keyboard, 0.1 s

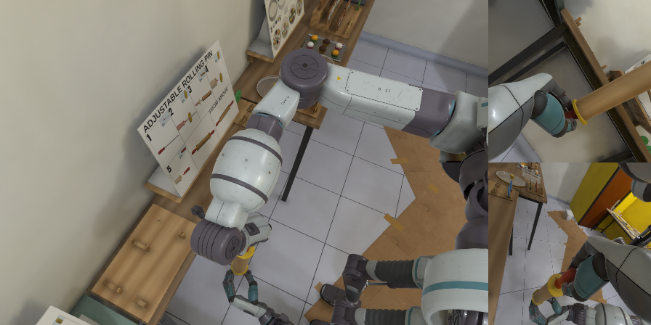R 61 859 299, -3 100 0, 86 3 51, 11, tips 21 35 153, 23 79 154, 9 54 88. L 48 1161 297, -17 -3 98, 98 -2 17, 18, tips 21 -38 153, 29 -74 155, 6 -78 155. Base. Camera 1804, 5 83 55, 100 -6 0

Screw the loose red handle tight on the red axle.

R> w1 e12 x11 index 1 -1 0 middle 0 0 -1 L> x15
